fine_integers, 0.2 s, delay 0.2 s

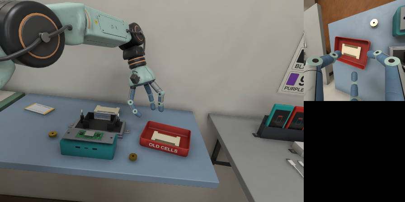R 515 -390 968, -30 -38 -87, 55 68 -49, 71, tips 0 -44 147, 38 22 147, -38 21 147. Camera -53 -348 1275, 90 -7 -44, -2 -99 12
51470,-39043,96805,-9677,-27255,7083,7120,0,-4400,14674,3770,2183,14662,-3754,2146,14667

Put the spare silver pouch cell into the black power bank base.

54215,-28154,96713,-18480,-23091,3052,7151,0,-4425,14677,3744,2159,14666,-3741,2158,14670
